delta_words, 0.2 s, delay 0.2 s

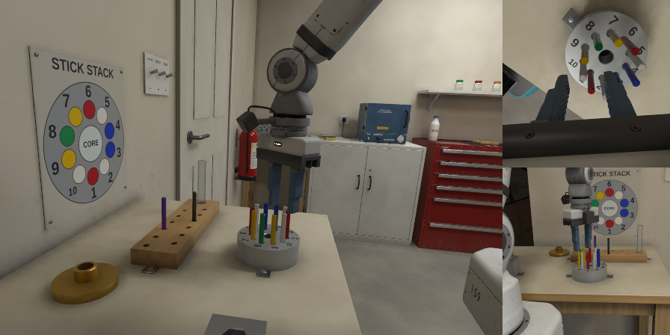R 66 168 527, 0 100 0, -64 0 77, 38. Camera 283, 1 20 98, 100 -5 0

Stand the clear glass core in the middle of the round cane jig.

R left 46 up 32 away 58
